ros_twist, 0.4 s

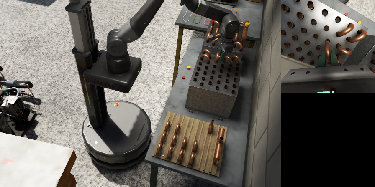R 642 165 265, 0 0 -100, -49 87 0, 14. Base. Camera 602 -1128 1254, -23 64 -73, 94 33 0

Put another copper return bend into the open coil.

twist: {linear: {x: -0.001, y: 0.003, z: -0.025}, angular: {x: 0.00, y: 0.00, z: 0.00}}
gripper: {position: 0.000}
cmd_vel: {linear: {x: 0.000, y: 0.000}, angular: {z: 0.000}}
